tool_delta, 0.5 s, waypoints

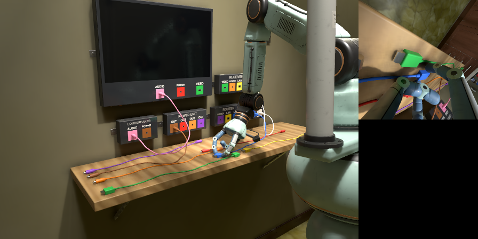R 162 363 992, -51 78 -37, -64 -63 -44, 37, tips 0 28 103, 22 12 146, -23 11 146. Base. Camera 1171, 0 22 98, 100 1 0

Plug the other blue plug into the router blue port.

R500500500500500500484t500500499i486493499m513495500 B500500500
